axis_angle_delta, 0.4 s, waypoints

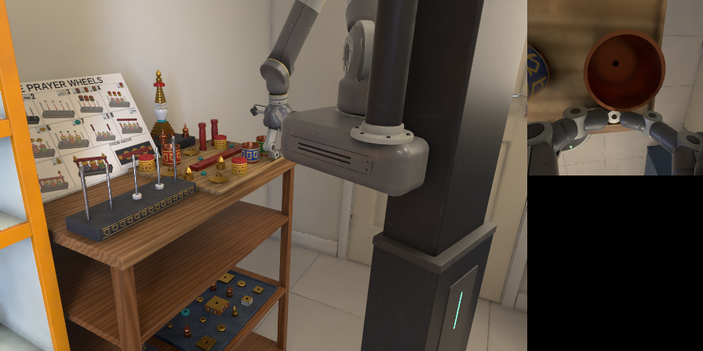R 536 -205 16, 3 -12 -99, 28 -95 12, 12, tips 0 -20 158, 30 117 163, 0 15 160, -30 116 165. Base. Camera -381 669 396, 71 -62 -34, -65 -76 2

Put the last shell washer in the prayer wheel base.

position: -0.5 3.1 5.8; rotation: 0.00 -0.01 1.00 5.2; gripper: 0.0; thumb: 0.0 0.5 -0.3; index: 0.0 -1.3 0.9; middle: 0.0 -0.8 -0.4; ring: 0.0 -0.7 0.5
